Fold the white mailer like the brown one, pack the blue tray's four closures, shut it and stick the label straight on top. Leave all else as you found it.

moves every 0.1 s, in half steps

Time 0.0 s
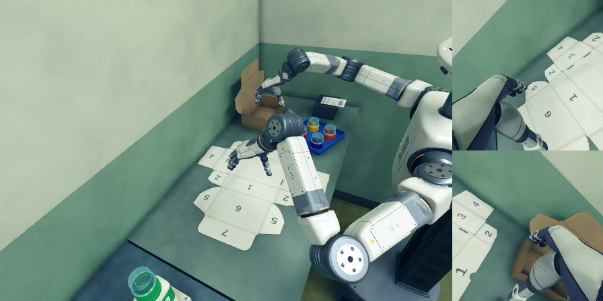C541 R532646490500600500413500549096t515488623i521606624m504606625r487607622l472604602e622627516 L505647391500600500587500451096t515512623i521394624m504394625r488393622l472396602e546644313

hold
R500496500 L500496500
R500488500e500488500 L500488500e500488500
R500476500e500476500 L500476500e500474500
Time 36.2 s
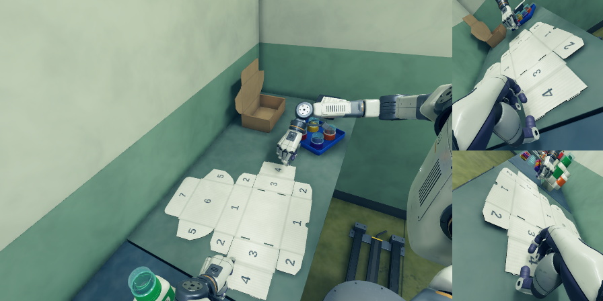C541 R547690438491599489440486421014t518526606i518567607m506543575r490540566l479539560e641637448 L481690322505599513464514408014t517474607i517433608m506456574r490460566l479461559e502600239

R502496489500492500500 L510490504500496500500
R506492475500482500500 L522482507500492500500
R509486460500470500500 L537470509500490500500
R513484449500464500500 L545464512500488500500
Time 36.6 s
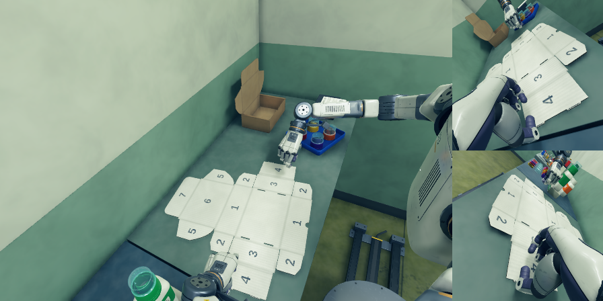C541 R548689434493599488450486415014t518526606i518567607m506543575r490540566l479539560e639638448 L485687323505599513468514406014t517474607i517433608m506456574r490460566l479461559e504597236

R518486438500462500500 L549460512500486500500e516474472
R525494431498462499500 L549462512500484500500e519484470
R530504431498468499500 L543466511500486500500e517492473
R530510438500476500500 L534472510500490500500e513494480
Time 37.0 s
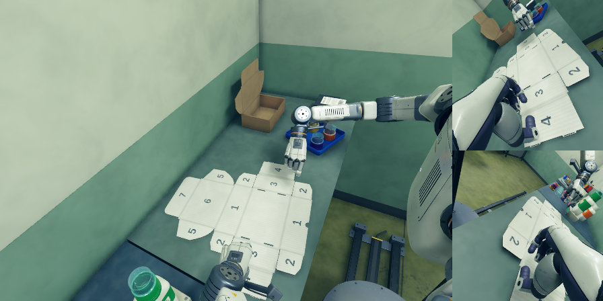C541 R553687420496599487474486405014t518526606i518567607m506543575r490540566l479539560e638639447 L495679326503599514478514403014t517474607i517433608m506456574r490460566l479461559e507593230

R525512454500484500500 L523480508500492500500e509496487
R517508470500490500500 L516488505e505498492
R509504487 L506494502
R502502497498498499500
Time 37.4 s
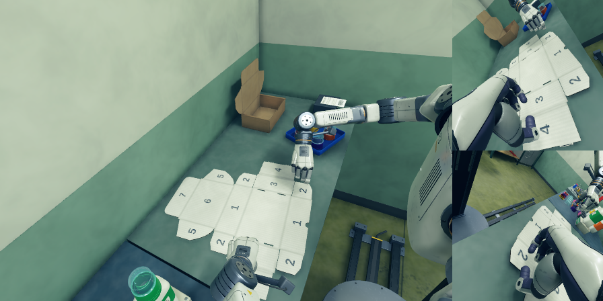C541 R557689413497599487482486403014t518526606i518567607m506543575r490540566l479539560e639639446 L498676327502599514481514403014t517474607i517433608m506456574r490460566l479461559e508592228

R500500500 L500500500
hold
hold
L501500503
L502496508504500500500
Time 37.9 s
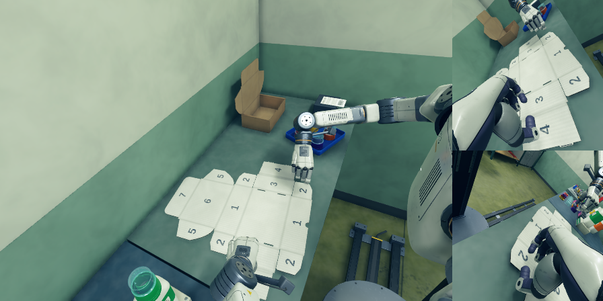C541 R557689413498599486482486403014t518526606i518567607m506543575r490540566l479539560e639640446 L498676327502599514481514403014t517474607i517433608m506456574r490460566l479461559e508592228

L502492515509500501500
L502490523513500501500
L505486529518502502500
L503482535519502503500e496512507
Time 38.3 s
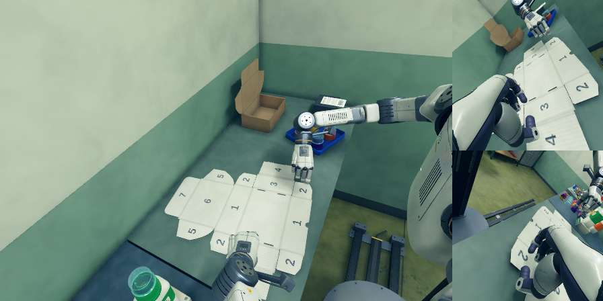C541 R557689413498599486482486403014t518526606i518567607m506543575r490540566l479539560e639640446 L499674332502597523481522404014t517474607i517433608m506456574r490460566l479461559e508595228

L502478542523500505500e497512505
L499474547525496509500e497514505
L494474546525494509500e499520502
L491474544525492509500e498526506
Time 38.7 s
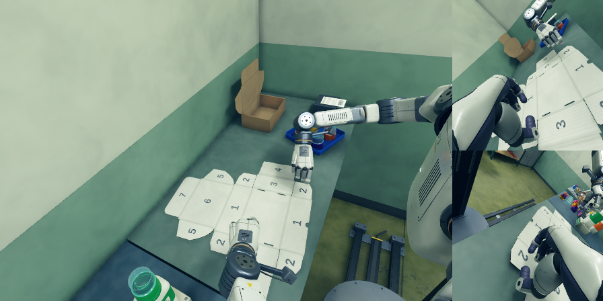C541 R557689413498599486482486403014t518526606i518567607m506543575r490540566l479539560e639640446 L498668342496592539481537409014t517474607i517433608m506456574r490460566l479461559e508597230

L485474542524488511500e500526504
L479478536522484514500e502526501
L475484532517480514500
L473492523510478514500
